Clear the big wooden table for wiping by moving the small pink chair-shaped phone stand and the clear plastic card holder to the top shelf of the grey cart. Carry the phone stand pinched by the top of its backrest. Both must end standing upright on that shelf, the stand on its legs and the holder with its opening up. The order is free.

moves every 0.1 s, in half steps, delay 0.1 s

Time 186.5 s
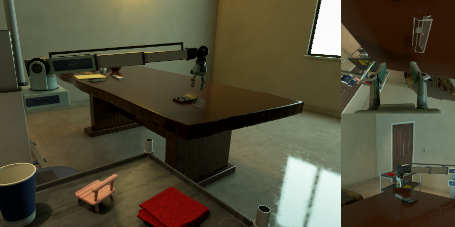C518 R546579635488589455587531539060e527531652

R547522621492494503500
R535534589
R524544553497498499500
R511536524
hold
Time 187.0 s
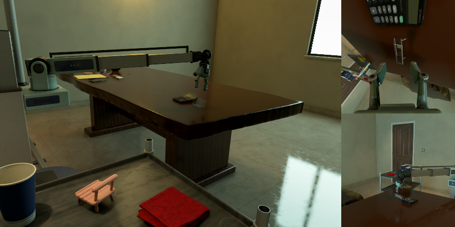C518 R554585655488586451584535541060e536537675

hold
hold
hold
R498522482500498500500
R493542464500496500500
R492562450501494502500
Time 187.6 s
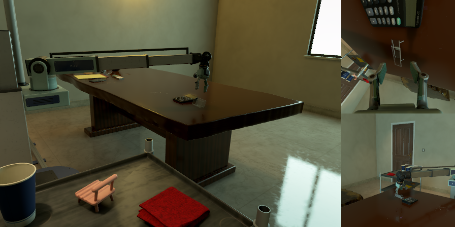C518 R554588654489586450584535542060e536539676

R491566448500492500500
R492564454
R492560460
R493548469
R495536476
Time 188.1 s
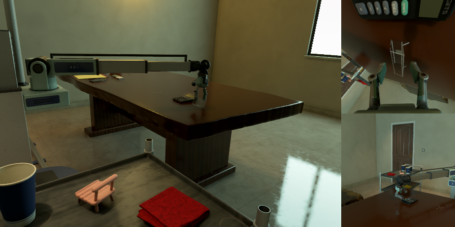C518 R552601644491586450582535545060e533551667

R497524486
hold
hold
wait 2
R498498501501500502464
R499498503
